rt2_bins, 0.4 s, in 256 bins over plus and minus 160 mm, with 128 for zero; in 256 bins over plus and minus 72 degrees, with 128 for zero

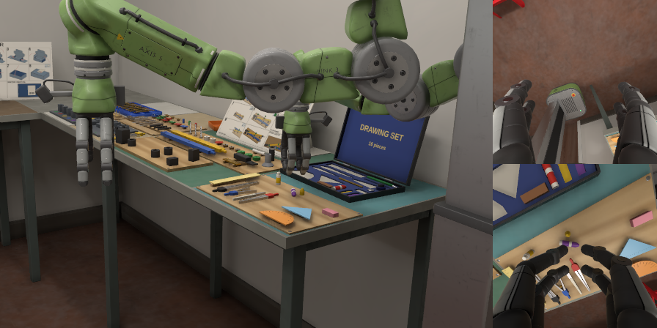R 542 -63 80, 0 0 -100, -92 40 0, 19, tips 18 -17 146, 18 17 147, -18 17 147, -18 -17 146. L 320 532 217, 0 0 -100, 92 -38 0, 126, tips 18 74 147, 18 -74 147, -18 -74 147, -18 74 147. Base. Camera -635 862 495, 80 -53 -26, -55 -84 3

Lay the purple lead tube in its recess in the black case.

0 124 130 125 128 128 183 218 128 128 128 128 128 128 128 128 128 128 128 128 128 128 128 128 128 128 0 128 128 128 128 128 128 128 128 128 128 128 128 128 128 128
